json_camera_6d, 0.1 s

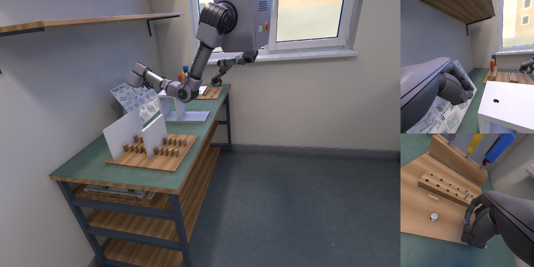R 147 -415 1956, 11 88 47, -86 -15 49, 3, tips 15 33 108, 22 57 109, 5 45 65, -12 42 58, -28 39 52. L -306 -301 1401, 44 36 83, 44 71 -54, 0, tips 14 -38 123, 20 -48 125, 5 -50 124, -11 -51 122, -37 -88 109. Base. Camera 1417, -11 -88 -47
{"right": {"position": [0.147, -0.415, 1.956], "rotation": [-0.500, 0.456, -0.736, -0.859, -0.154, 0.489], "gripper": 0.003, "thumb": [0.015, 0.033, 0.108], "index": [0.022, 0.057, 0.109], "middle": [0.005, 0.045, 0.065], "ring": [-0.012, 0.042, 0.058], "little": [-0.028, 0.039, 0.052]}, "left": {"position": [-0.306, -0.301, 1.401], "rotation": [0.783, -0.604, -0.149, 0.445, 0.711, -0.545], "gripper": 0.000, "thumb": [0.014, -0.038, 0.123], "index": [0.020, -0.048, 0.125], "middle": [0.005, -0.050, 0.124], "ring": [-0.011, -0.051, 0.122], "little": [-0.037, -0.088, 0.109]}, "base": [0.000, 0.000, 0.000]}

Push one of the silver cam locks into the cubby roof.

{"right": {"position": [0.144, -0.416, 1.955], "rotation": [-0.508, 0.454, -0.732, -0.854, -0.158, 0.495], "gripper": 0.000, "thumb": [0.016, 0.036, 0.106], "index": [0.022, 0.054, 0.108], "middle": [0.005, 0.045, 0.065], "ring": [-0.011, 0.041, 0.058], "little": [-0.027, 0.039, 0.053]}, "left": {"position": [-0.306, -0.301, 1.401], "rotation": [0.783, -0.604, -0.149, 0.445, 0.711, -0.545], "gripper": 0.000, "thumb": [0.015, -0.042, 0.122], "index": [0.020, -0.051, 0.125], "middle": [0.005, -0.049, 0.125], "ring": [-0.012, -0.051, 0.122], "little": [-0.037, -0.088, 0.109]}, "base": [0.000, 0.000, 0.000]}
